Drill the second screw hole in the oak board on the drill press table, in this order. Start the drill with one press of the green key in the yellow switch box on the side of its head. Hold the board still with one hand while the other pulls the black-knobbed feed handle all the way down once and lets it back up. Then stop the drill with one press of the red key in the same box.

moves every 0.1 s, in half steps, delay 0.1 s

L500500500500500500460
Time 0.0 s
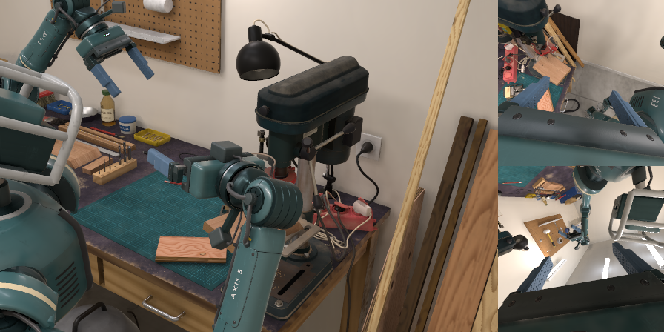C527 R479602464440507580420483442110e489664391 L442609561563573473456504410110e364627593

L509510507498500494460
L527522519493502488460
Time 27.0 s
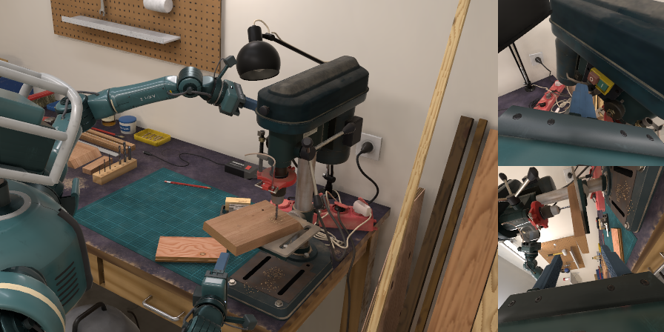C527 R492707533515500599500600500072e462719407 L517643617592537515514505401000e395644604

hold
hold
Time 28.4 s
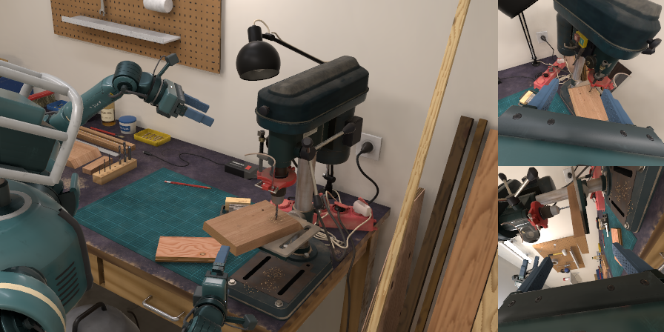C527 R492708533515500599500600500110e462719407 L477639593585550518520501402088e375659603

L455492462496496510500
R500500500 L467494472
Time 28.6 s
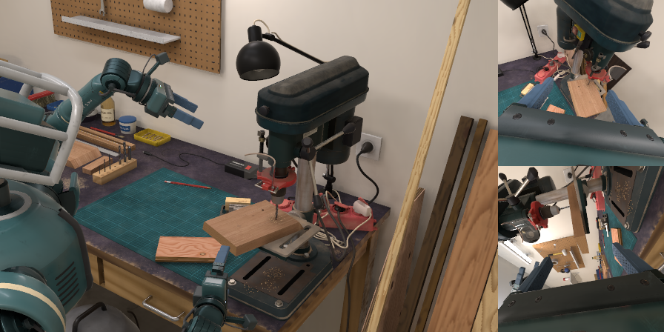C527 R492708533515500599500600500110e462719407 L473638589583552519522500402101e375659603

L483496483499498503500
L495498493499500503500
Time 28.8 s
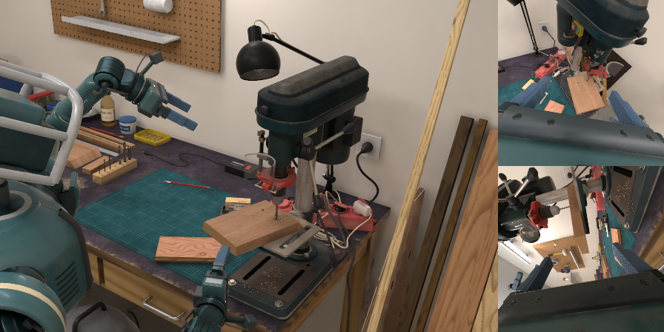C527 R492708533515500599500600500110e462719407 L470637586582554519523500403110e375659603

hold
hold
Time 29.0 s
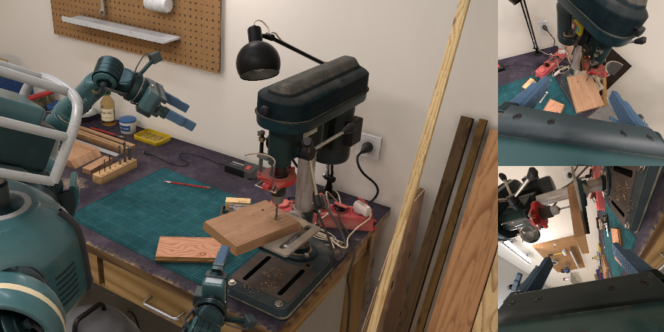C527 R492708533515500599500600500110e462719407 L470637586582554519523500403110e376658603

hold
hold
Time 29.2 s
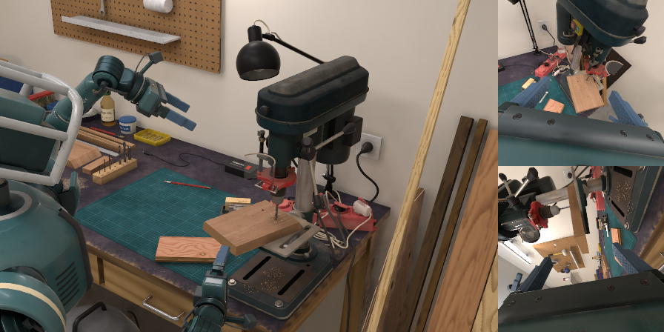C527 R492708533515500599500600500110e462719407 L470637586582554519522500403110e376658603

hold
hold
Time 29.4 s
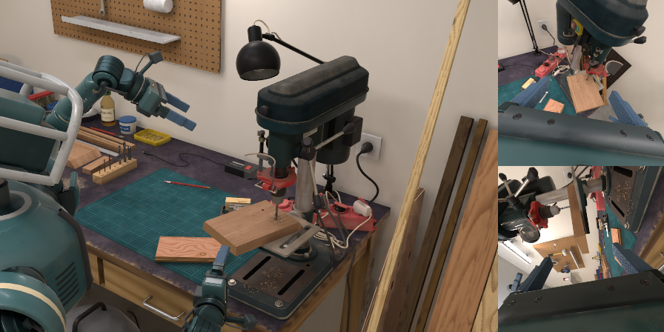C527 R492708533515500599500600500110e462719407 L470637586582554519522500403110e376658603

hold
hold
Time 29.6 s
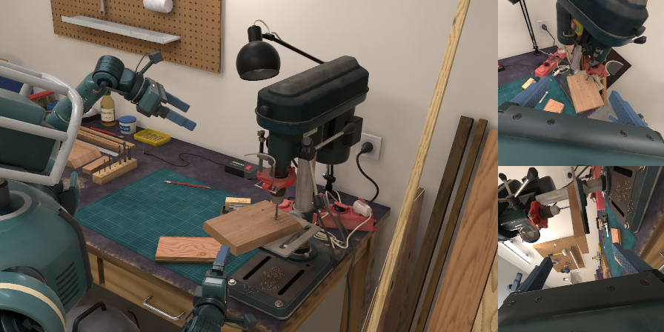C527 R492708533515500599500600500110e462719407 L470637586582554519522500403110e376658603

hold
hold
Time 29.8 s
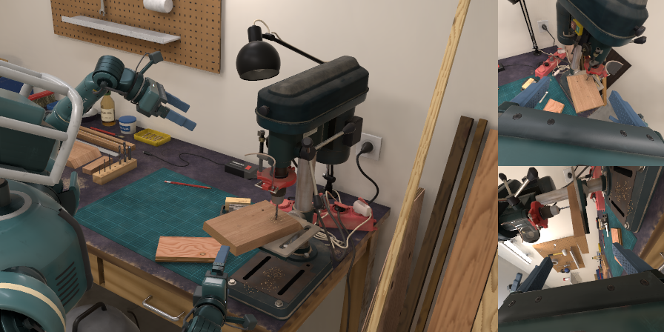C527 R492708533515500599500600500110e462719407 L470637586582554519522500403110e376658603

hold
hold
